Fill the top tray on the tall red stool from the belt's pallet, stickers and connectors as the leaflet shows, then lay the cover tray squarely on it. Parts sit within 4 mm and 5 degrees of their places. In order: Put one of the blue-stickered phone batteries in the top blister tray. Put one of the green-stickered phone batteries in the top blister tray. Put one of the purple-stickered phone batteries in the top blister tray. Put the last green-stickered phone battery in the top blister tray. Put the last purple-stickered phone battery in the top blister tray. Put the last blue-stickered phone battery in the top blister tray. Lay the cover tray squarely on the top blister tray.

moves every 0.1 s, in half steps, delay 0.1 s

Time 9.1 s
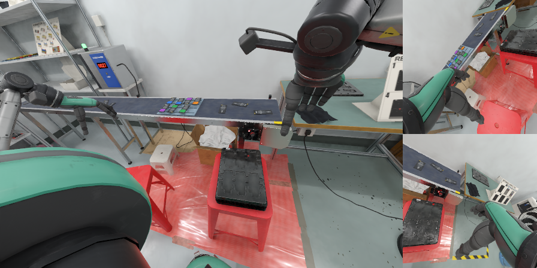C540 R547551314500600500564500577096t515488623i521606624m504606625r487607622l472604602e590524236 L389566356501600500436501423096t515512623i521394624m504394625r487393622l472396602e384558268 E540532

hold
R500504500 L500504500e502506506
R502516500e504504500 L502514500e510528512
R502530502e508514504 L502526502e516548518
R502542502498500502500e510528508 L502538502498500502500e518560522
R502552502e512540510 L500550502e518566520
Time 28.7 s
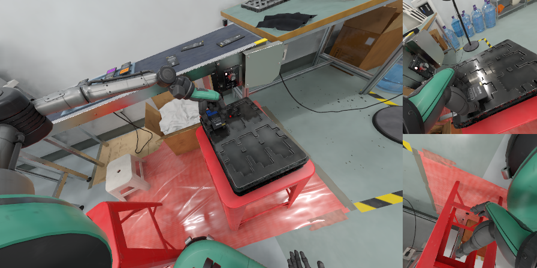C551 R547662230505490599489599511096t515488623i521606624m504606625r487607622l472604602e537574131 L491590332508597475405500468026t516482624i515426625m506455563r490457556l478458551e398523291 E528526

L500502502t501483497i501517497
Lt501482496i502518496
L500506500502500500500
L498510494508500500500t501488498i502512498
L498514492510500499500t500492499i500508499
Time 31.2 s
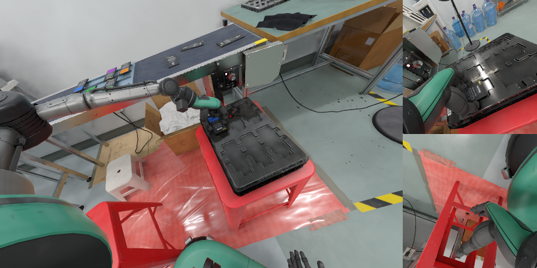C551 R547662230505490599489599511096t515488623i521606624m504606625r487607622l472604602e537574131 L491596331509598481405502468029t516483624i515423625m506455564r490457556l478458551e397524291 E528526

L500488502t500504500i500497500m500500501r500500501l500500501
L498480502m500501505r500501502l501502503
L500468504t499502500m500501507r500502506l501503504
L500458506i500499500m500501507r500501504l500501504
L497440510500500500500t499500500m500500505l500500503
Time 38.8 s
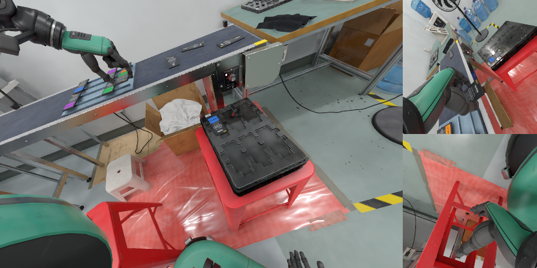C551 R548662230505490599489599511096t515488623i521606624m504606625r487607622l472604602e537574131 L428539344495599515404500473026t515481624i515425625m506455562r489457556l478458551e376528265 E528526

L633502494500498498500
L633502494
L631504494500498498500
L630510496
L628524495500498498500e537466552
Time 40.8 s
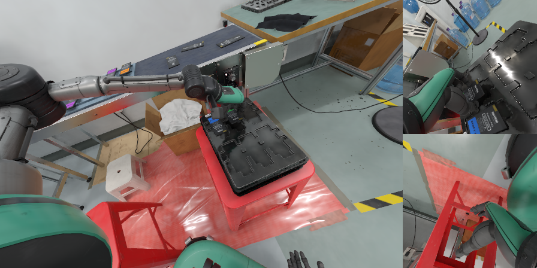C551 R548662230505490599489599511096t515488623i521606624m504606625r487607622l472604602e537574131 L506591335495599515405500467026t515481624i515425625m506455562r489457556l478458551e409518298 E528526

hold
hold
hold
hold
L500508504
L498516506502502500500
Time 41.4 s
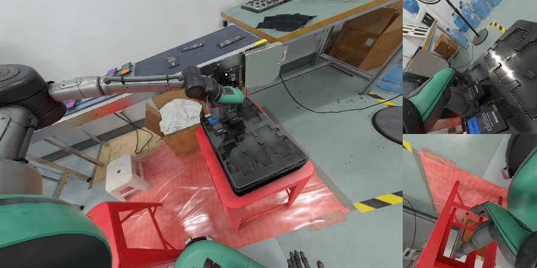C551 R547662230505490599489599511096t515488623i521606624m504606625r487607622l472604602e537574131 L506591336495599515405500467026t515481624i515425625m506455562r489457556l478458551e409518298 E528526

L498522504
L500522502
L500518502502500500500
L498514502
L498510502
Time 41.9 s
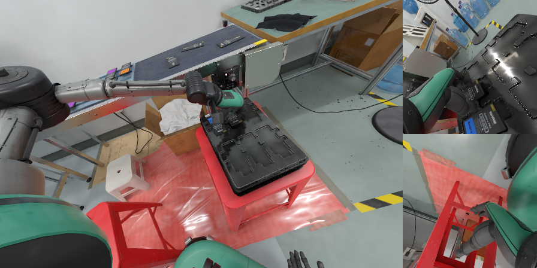C551 R547662230505490599489599511096t515488623i521606624m504606625r487607622l472604602e537574131 L506596336495598517405501468026t515481624i515425625m506455562r489457556l478458551e410520298 E528526

hold
L500504502
hold
hold
hold
Le510476503
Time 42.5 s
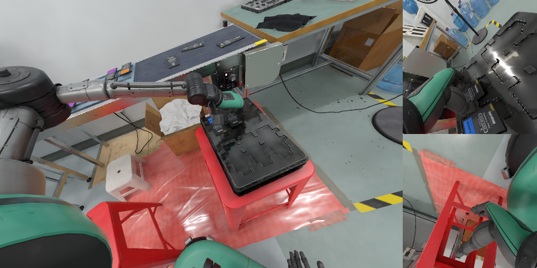C551 R548662230505490599489599511096t515488623i521606624m504606625r487607622l472604602e537574131 L506597336495598517405501468026t515481624i515425625m506455562r489457556l478458551e410520299 E528526

Le520460505
Le526452505
Le524454503
Lt501484497i502516497e528456504
Lt500492499i501508499e522468503
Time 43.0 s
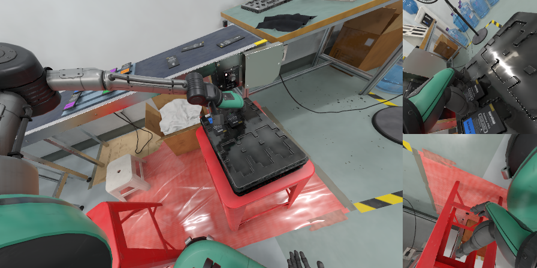C551 R547662230505490599489599511096t515488623i521606624m504606625r487607622l472604602e537574131 L506597336495598517405501468026t515481624i515425625m506455562r489457556l478458551e414511299 E528526

L498502504t500501500i499500500
Li500499500
Lt500502500i500499500
L500498502t500502500i500498500
L500494502t500504500i500497500
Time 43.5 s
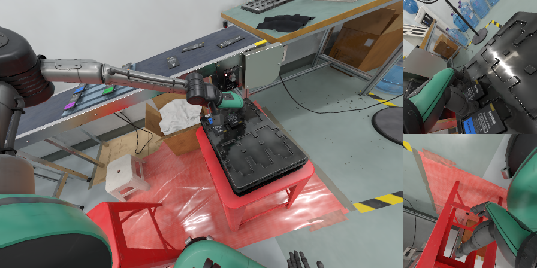C551 R548663230505490599489599511096t515488623i521606624m504606625r487607622l472604602e537574131 L506597336495598517405501468028t515482624i515423626m506455562r489457556l478458551e417507299 E528526

L500488502t500505500i500496500m500501505r500501502l500500502
L498480502t500503500m500501506r500502506l501502505
L501466510i500499500m500500506r500501504l501503506
L507450524m500500506l500501503
L504430538500492500500m500501505r501502503l500500502
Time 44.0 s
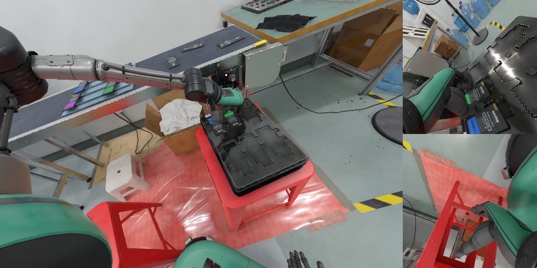C551 R548662230505490599489599511096t515488623i521606624m504606625r487607622l472604602e537574131 L506592337495598517405501468035t515487624i515419626m506456568r490459561l479460555e416505298 E528526

L493414546498478500500m500501504r501502504l500500502
L471400548496464498500
L449390547496454498500r500500502
L430390540496446498500r500499502l501501502
L422394532496440498500
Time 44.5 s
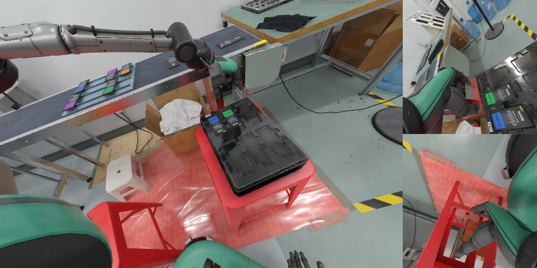C551 R548663230505490599489599511096t515488623i521606624m504606625r487607622l472604602e537574131 L502569347493599514415501447034t514487624i515419626m506457574r491461565l478460558e412497293 E528526

L416404525496436498500
L409414519496434500500
L401432516498434500500
L393452516498436498500
L385472513498436498500
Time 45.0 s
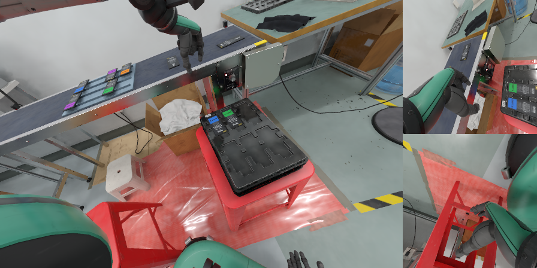C551 R548663230505490599489599511096t515488623i521606624m504606625r487607622l472604602e537574131 L480544354491599506457501410034t514487624i515419626m506457574r491460566l479461560e402490283 E528526

L381488511498436498500
L381496507498434498500
L382502501498434498500
L382502495500434498500e467528478
L382504489502436498500e465534478
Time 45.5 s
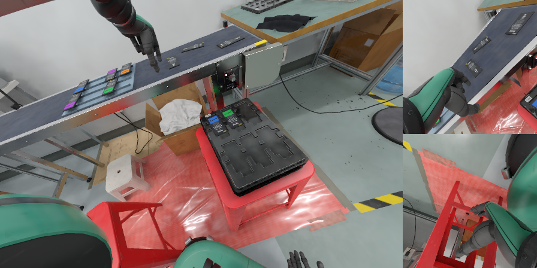C551 R548663230505490599489599511096t515488623i521606624m504606625r487607622l472604602e537574131 L450540357494600499514500401034t514487624i515419626m506457574r491460566l479461560e393493276 E528526

L383504481502436500500
L383502473500434500500
L386504465500434500500
L386504459502434500500
L388504459502436500500e475542475
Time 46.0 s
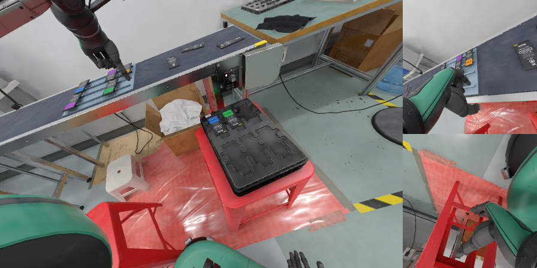C551 R548663230505490599489599511096t515488623i521606624m504606625r487607622l472604602e537574131 L420540353499600499566500425034t514487624i515419626m506457574r491460566l479461560e383505270 E528526

L388504465502436500500e488490465
L381502473504434502500e501436456
L373500477504434502500e508428462
L367498482504436502500e507456480
L362502488504438502500e510474499
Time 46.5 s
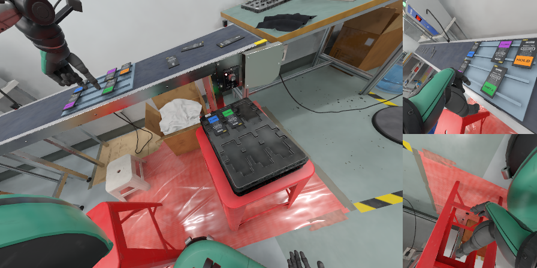C551 R548662230505490599489599511096t515488623i521606624m504606625r487607622l472604602e537574131 L391539346501600502596499473034t514487624i515419626m506457574r491460566l479461560e379502261 E528526

L366506500504444502500e515480515
L375508511502452502500e516494533
L402512528502464504500e519506549
L435520544502476504500e528506562
L465524546502488504500
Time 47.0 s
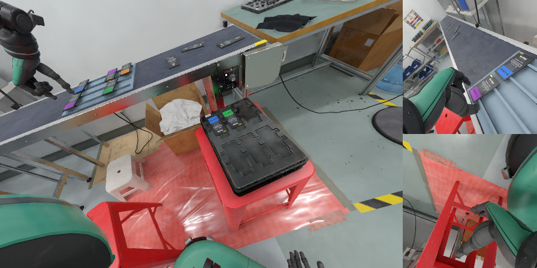C551 R548663230505490599489599511096t515488623i521606624m504606625r487607622l472604602e537574131 L359541349500600505598499519034t514487624i515419626m506457574r491460566l479461560e383499267 E528526

L482518537
L491510524
L495506514
hold
hold
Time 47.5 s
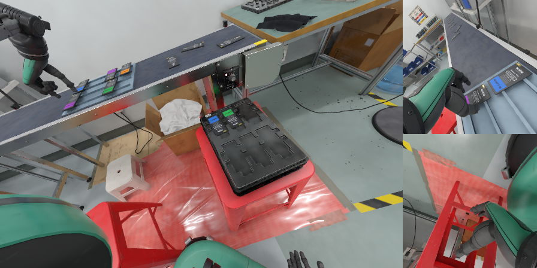C551 R548662230505490599489599511096t515488623i521606624m504606625r487607622l472604602e537574131 L355544357499600505597500525034t514487624i515419626m506457574r491460566l479461560e389500276 E528526

hold
hold
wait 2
L500506502
L500520500498498500500
L502536500498498502500
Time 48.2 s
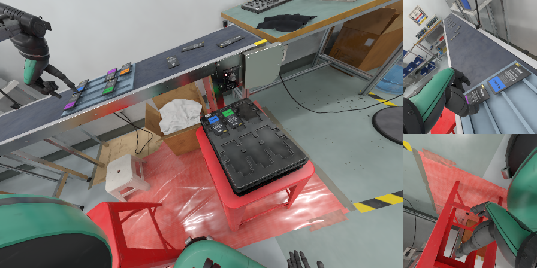C551 R548662230505490599489599511096t515488623i521606624m504606625r487607622l472604602e537574131 L355544357498600506597500525034t514487624i515419626m506457574r491460566l479461560e389500276 E528526

L500540500498498502500
L500532502
L500518502
hold
hold
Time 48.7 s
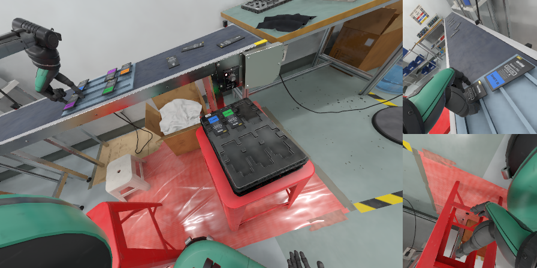C551 R548662230505490599489599511096t515488623i521606624m504606625r487607622l472604602e537574131 L355551356497600505597501526034t515487624i515419626m506457574r491460566l479461560e388502276 E528526

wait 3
L498504504
hold
hold
Lt501497500i501503500
L498504504t501492500i501508500
Lt501498500i500502500
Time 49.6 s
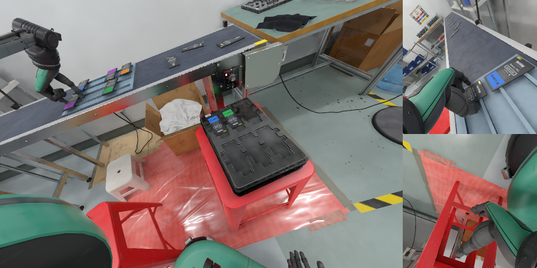C551 R548662230505490599489599511096t515488623i521606624m504606625r487607622l472604602e537574131 L355551356497600505597501526033t514487624i515421626m506457574r491460566l479461560e388502276 E528526

Lt501492499i500507499m500500499r499500499l500500499
L498504504t501485498i501513498m500500497r500500497l500500497
Lt502481497i502517497r500500497l501500497
Lt501482497m500500497r500500497
Lt502481496i502517496m500500497r500500497l501499497
Lm500500497r500500497
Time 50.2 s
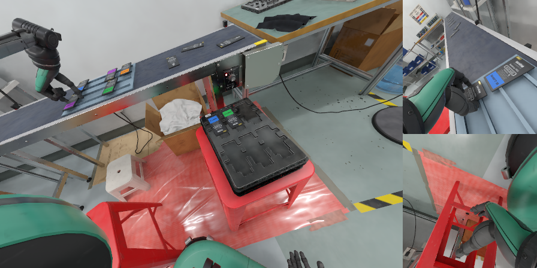C551 R547662230505490599489599511096t515488623i521606624m504606625r487607622l472604602e537574131 L355551357497600505597501526025t515482624i516426625m506457571r490460563l479461557e388502276 E528526

Li501517496m500500497r500500497l500500498
L498502502m500500497r500500497l500500498
L498500504
L500494502m500500497r500499498l500499498
L502476498
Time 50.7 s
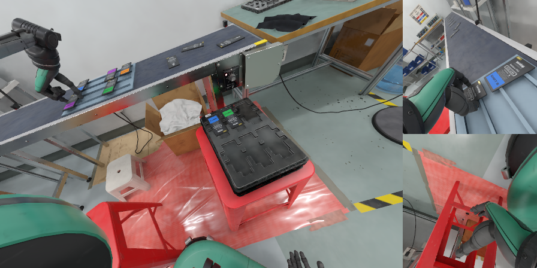C551 R548662230505490599489599511096t515488623i521606624m504606625r487607622l472604602e537574131 L355551356497600505597501526025t515482624i515426625m506457566r491460559l479460553e388502276 E528526

L508460494500502500500
L535452492500510500500t500482496m500499499r499499499l500499499
L567456492500520500500
L603472492498534498500e482484457
L627488493498544498500m500499499r500499499e484488461
